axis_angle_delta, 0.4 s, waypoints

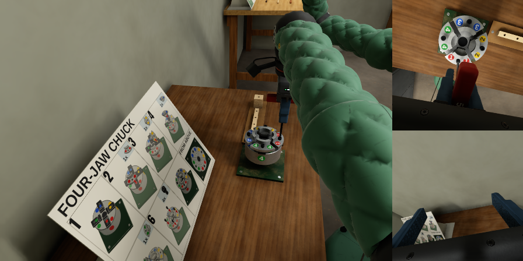R 551 -456 1308, 94 16 -29, 4 -93 -37, 110. L 529 -36 1000, 0 1 -100, -24 -97 0, 15. Camera 711 543 1416, 6 -79 -61, -100 -2 -8

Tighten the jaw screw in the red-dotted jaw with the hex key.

right position: 0.1 0.0 0.0; rotation: -0.86 -0.48 0.19 0.1
left position: 0.0 -0.1 0.0; rotation: 0.00 0.00 1.00 53.4; gripper: 0.0
